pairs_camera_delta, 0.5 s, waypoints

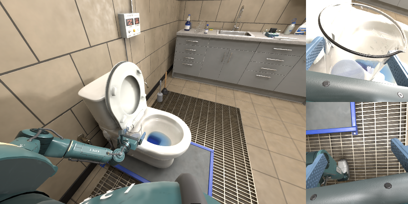R 400 447 358, 8 52 85, 96 19 -20, 110. L -111 190 713, 30 -34 89, 95 20 -25, 110. Base. Head 15 40. Camera 1240, 0 -76 -65

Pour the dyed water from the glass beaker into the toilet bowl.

R: position x=+0 y=+0 z=+0 | L: position x=-31 y=+31 z=-107 rotation rx=+0.1 ry=-0.5 rz=+0.0 grip=+1 | base forward=+0 left=+0 turn_left=+0.0
